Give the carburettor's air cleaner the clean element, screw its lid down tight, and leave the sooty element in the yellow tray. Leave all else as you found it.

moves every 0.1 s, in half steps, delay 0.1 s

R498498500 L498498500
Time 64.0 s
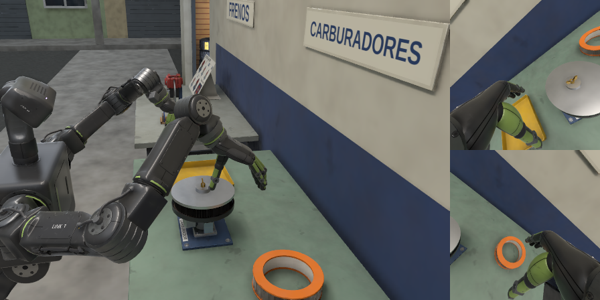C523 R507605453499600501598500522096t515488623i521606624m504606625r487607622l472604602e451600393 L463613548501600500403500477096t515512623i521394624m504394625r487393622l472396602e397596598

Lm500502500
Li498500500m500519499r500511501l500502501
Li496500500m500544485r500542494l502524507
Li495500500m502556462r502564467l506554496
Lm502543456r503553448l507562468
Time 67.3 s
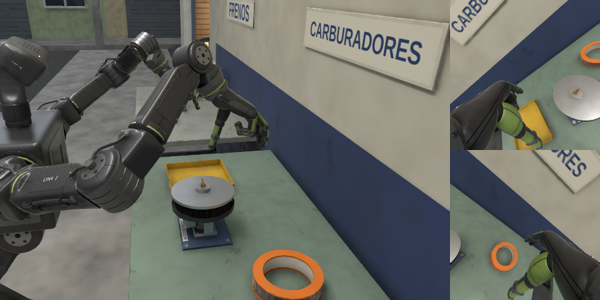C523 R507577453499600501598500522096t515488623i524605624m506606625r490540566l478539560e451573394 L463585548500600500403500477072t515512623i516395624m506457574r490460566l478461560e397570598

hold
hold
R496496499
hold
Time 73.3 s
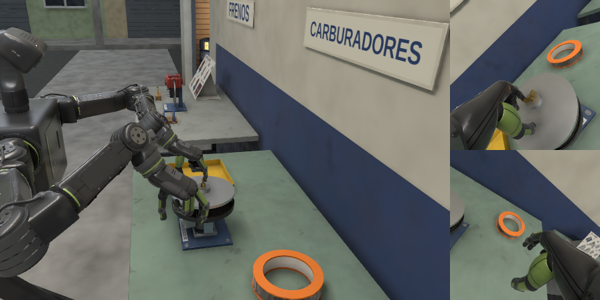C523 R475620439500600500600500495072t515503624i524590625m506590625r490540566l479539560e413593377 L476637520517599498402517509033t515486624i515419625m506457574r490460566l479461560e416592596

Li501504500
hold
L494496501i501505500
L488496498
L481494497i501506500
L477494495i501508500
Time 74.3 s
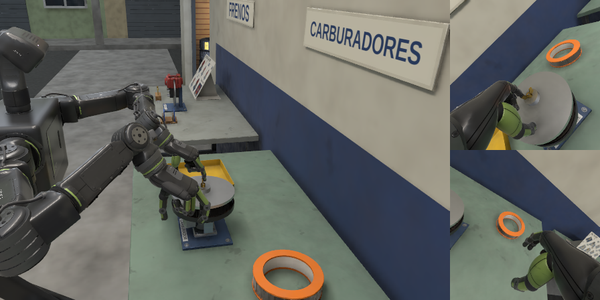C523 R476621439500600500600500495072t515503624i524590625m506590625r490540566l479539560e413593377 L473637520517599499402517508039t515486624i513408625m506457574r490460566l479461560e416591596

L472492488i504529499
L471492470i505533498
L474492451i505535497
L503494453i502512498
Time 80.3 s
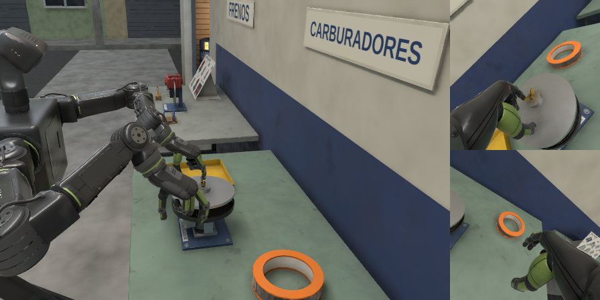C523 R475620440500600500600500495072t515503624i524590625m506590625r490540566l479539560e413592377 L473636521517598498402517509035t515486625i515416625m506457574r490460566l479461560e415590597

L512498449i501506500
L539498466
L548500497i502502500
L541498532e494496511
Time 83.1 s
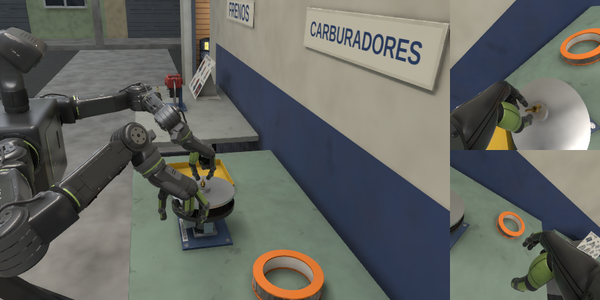C523 R475620439500600500600500495072t515503624i524590625m506590625r490540566l479539560e413593377 L484634519500600500402500481007t515468624i515436625m506457574r490460566l478461560e422588583

L498498500500490500500t500496500i500503500
Lt499496500i500503500
L496496503t499496500i500504500
Lt499496500i500504500
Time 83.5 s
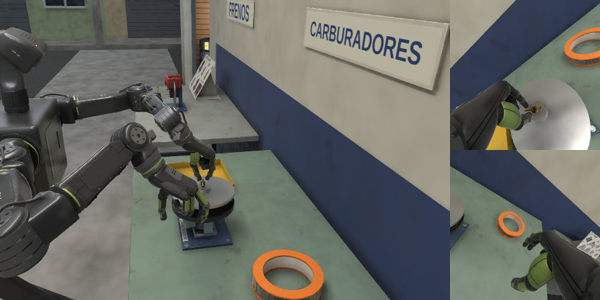C523 R475620439500600500600500495072t515503624i524590625m506590625r490540566l479539560e413593377 L484634519500600500403499476000t515464624i516439625m506457574r490460566l478461560e423588582

Lt500496500i500504500
Lt500495500i500504500
Li500504500
Li500502499
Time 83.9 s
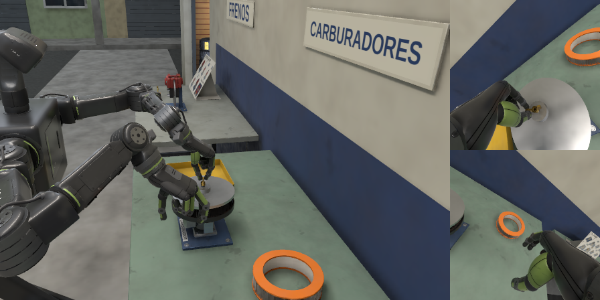C523 R475620439500600500600500495072t515503624i524590625m506590625r490540566l479539560e413593377 L483634519500600500403500476000t515460625i516443626m506457574r490460566l478461560e423588582

Lt501493497i501506497m500500498r500500498l500500499
L498500502500498500500t502489496i502509496m500500497r500500497l501500497
hold
Lm500500497r500500497l501499497
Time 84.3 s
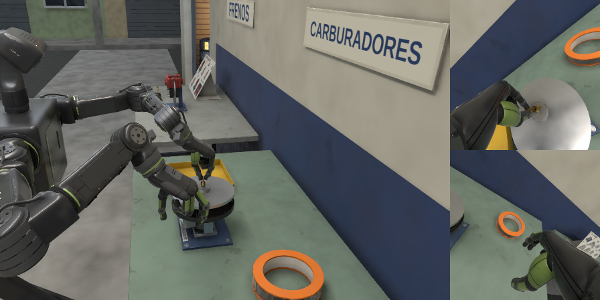C523 R475620439500600500600500495072t515503624i524590625m506590625r490540566l479539560e413593377 L483634519499600500403499475000t515459624i516444625m506457572r490460564l479461558e423588582

Lm500500497r500500497l501499497
Lm500500497
L496496501500490498500m500500497r500500497l500500498e503492491
L494496501500482498500m500500497l500500498
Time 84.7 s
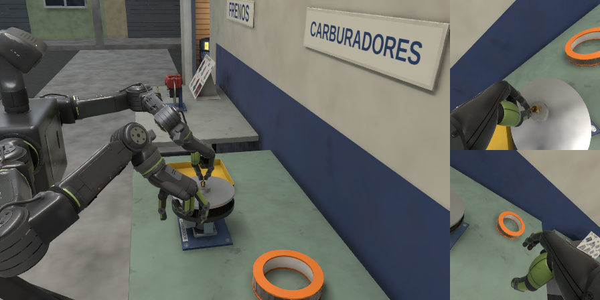C523 R475620439500600500600500495072t515503624i524590625m506590625r490540566l479539560e413593377 L483634519500600500403500474000t515459624i517444625m506457569r490460561l479460555e423588582

L494494501502480500500
L496492501502482500500m500500497r500499497l500499498
L496488501500488500500
R497498507 L496484503498492500500
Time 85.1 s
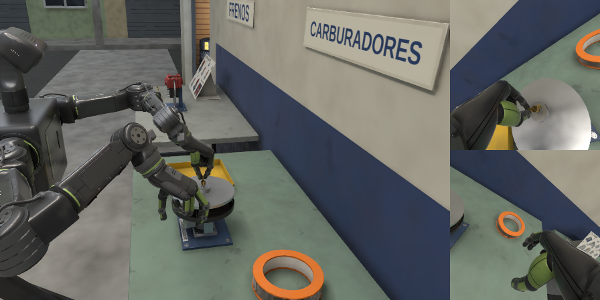C523 R475621439500600500600500495072t515503624i524590625m506590625r490540566l479539560e413592377 L483633519500600500408500461000t515458624i517444625m506456566r490460558l478460553e424587579

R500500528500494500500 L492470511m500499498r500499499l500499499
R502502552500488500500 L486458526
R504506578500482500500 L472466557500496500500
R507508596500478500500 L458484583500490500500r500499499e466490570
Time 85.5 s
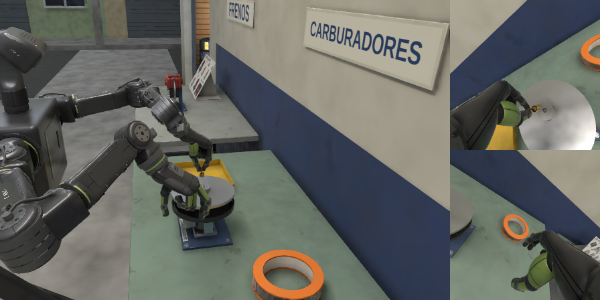C523 R476621447500600500600500501072t515503624i524590625m506590625r490540566l479539560e417592379 L481627523500600500409500458000t515458624i517444625m506455563r490458557l478458551e423584581

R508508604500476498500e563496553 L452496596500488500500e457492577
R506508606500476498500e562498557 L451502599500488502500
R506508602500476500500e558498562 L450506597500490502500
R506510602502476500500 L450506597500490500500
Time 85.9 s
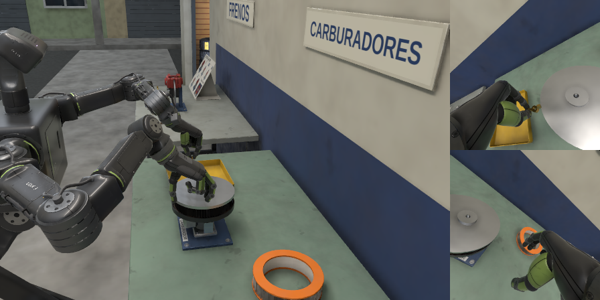C523 R479624469500600499598500519072t515503624i524590625m506590625r490540566l479539560e431592391 L471627544500600500413500451000t515458624i517444625m506455563r490458556l478458551e414583597

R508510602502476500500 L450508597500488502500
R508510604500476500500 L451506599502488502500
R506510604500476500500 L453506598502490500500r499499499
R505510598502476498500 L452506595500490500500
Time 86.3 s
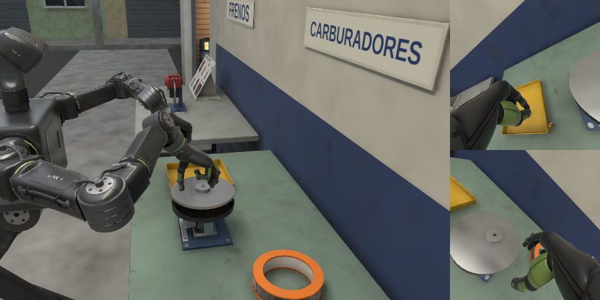C523 R481626492499600499593501537072t515503624i524590625m506590625r490540566l479539560e443592407 L461628566500600500417500444000t515456624i517446624m506455563r490458556l478458551e399585614

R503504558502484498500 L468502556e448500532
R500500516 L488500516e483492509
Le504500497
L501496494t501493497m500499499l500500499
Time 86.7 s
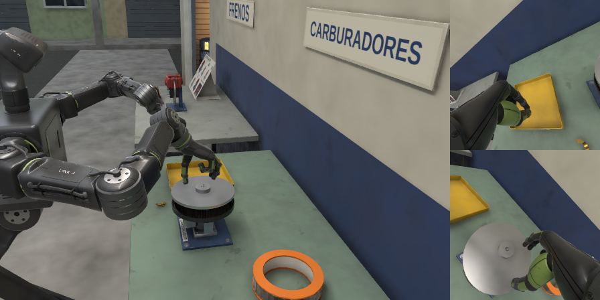C523 R482628503500600499589500546072t515503624i524590625m506590625r490540566l479539560e448593417 L455629576500600500419500441000t515456624i517446624m506455563r490457556l478458551e388586622

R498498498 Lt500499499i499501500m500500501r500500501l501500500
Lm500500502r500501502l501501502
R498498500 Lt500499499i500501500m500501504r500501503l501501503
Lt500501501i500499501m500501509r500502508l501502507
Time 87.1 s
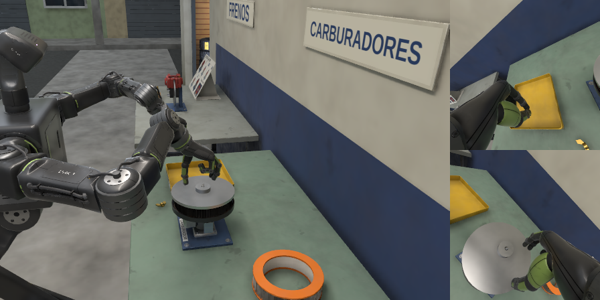C523 R482628503500600500589500546072t515503624i524590625m506590625r490540566l479539560e448593417 L456629576500600500419500441000t515457624i516445625m506455564r490458557l478459552e388587622

Lt500500501i500502501m500501509r500502509l500502507
L493508491495500497500t500517501i498487501
L482528478491500491500t501527500i499478500m500500503r500500502l500500502
L472546466484498488500t500525500i499477499r500500501
